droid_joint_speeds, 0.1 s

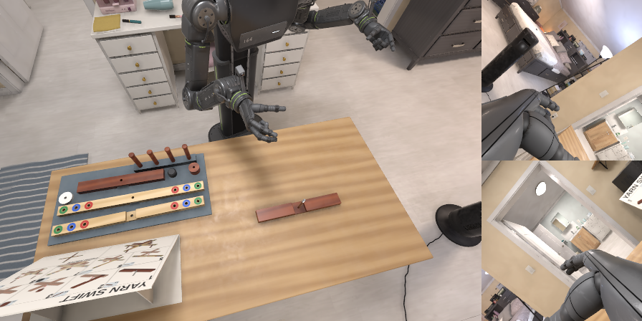R joints 4 17 -1 137 8 -45 104, 520 -187 313, 72 69 8, 70 -72 1, 81, tips 13 -9 104, 20 87 105, 5 88 105, -8 34 57, -18 33 50. L joints -37 20 55 139 91 -44 63, 351 366 268, 67 -74 3, -74 -65 19, 61, tips 13 11 103, 13 -89 104, 5 -37 62, -8 -34 56, -18 -33 50. Torso joints 739. Base. Camera 798 -442 767, -43 23 -88, 45 89 1

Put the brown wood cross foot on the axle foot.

[-0.21, 0.69, 0.40, -0.10, 0.73, 0.11, -0.08, 0.23, 0.001, 0.032, 0.004, 0.000, -0.033, 0.006, 0.000, -0.021, 0.000, 0.000, 0.000, 0.000, 0.000, 0.000, 0.000, 0.00, 0.00, 0.00, 0.00, 0.00, 0.00, 0.00, 0.25, 0.000, 0.000, 0.000, 0.000, 0.000, 0.000, 0.000, 0.000, 0.000, 0.000, 0.000, 0.000, 0.000, 0.000, 0.000, 0.000, 0.000, 0.000, 0.00]
